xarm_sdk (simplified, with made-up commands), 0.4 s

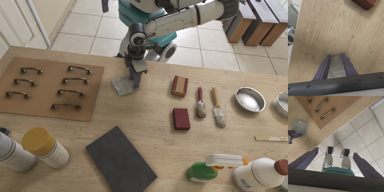R 366 69 250, 0 0 -100, 0 -100 0, 128. L 385 365 15, 1 0 -100, 29 96 1, 41. Camera 728 748 666, -41 -37 -83, -75 65 8
right.set_servo_cartesian([365.5, 69.4, 250.2, -179.9, 0.0, 0.0])
right.set_gripper_position(850)
left.set_servo_cartesian([385.3, 364.7, 15.0, 179.6, 0.6, 163.3])
left.set_gripper_position(271)

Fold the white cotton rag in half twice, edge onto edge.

right.set_servo_cartesian([365.9, 69.8, 250.1, -180.0, 0.0, 0.0])
left.set_servo_cartesian([373.5, 355.6, 11.0, 179.9, -0.3, 133.2])
left.set_gripper_position(272)
